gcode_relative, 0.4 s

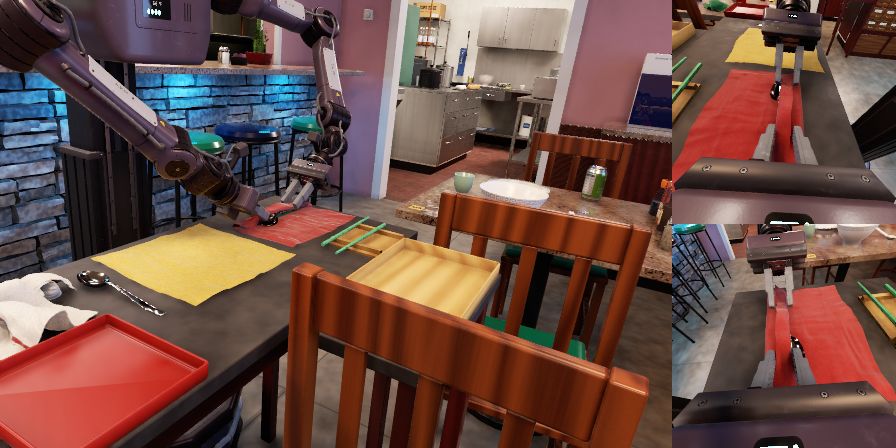R 328 64 31, 0 82 -58, 100 0 0, 25. L 328 189 32, 0 -82 -57, -100 0 0, 25. Base. Camera 987 -743 379, -47 82 -33, 85 52 8

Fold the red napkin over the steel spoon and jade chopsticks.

T1 G91 G1 X0.4 Y-0.1 Z0.3 A-0.1 B0.1 C0.0 S20.5
T2 G91 G1 X-0.2 Y0.4 Z-0.2 A0.0 B0.0 C0.0 S20.4
